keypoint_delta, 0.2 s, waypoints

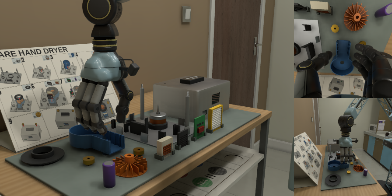R -103 242 765, 0 100 0, -65 0 -76, 66, tips 0 -45 176, 30 44 178, 0 44 178, -30 44 178. Camera 339, 0 24 97, 100 1 0

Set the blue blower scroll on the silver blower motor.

R500503500503500503497500497t500496500i500502500m500502500r500503500
